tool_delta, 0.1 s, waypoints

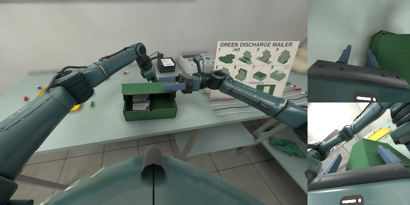R 38 244 342, -100 0 -9, -8 37 92, 110. L 21 371 511, 45 89 5, 9 1 -100, 45. Base. Head 0 46. Camera 439, 0 72 70, 100 0 0

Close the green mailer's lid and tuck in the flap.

R474500501500500500500 L501510500500499501500 B500500500 E503499
